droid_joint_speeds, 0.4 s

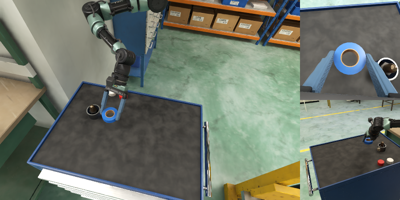R joints 67 81 -102 116 39 -69 -106, 561 -80 95, 61 -14 -78, -23 -97 0, 66. Torso joints 718. Camera 884 123 651, -62 -8 -78, -20 98 6

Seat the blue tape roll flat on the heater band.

[0.51, 0.09, 0.00, 0.09, 0.08, 0.09, -0.08, 0.29, 0.000]
